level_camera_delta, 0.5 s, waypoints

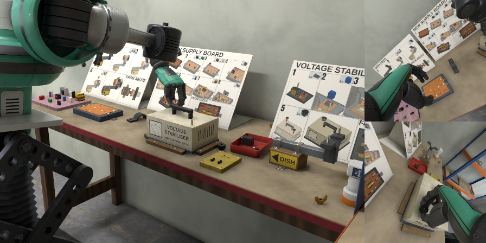R -20 365 1278, 1 100 1, 66 0 -75, 16, tips 8 31 123, 24 61 125, 6 62 125, -10 42 56, -22 41 51. L -343 239 1407, 0 100 0, -64 -1 -77, 43, tips 15 -18 124, 24 -76 126, 6 -76 125, -10 -40 66, -22 -39 60. Base. Camera 1192, 0 32 95, 100 -1 0

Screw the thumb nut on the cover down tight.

R500499499500499500486t504504499i500498499m501498499r500501499l501499501 L500500499500500500499t500499500i500500500m500500500r500500500l500500499 B500500500
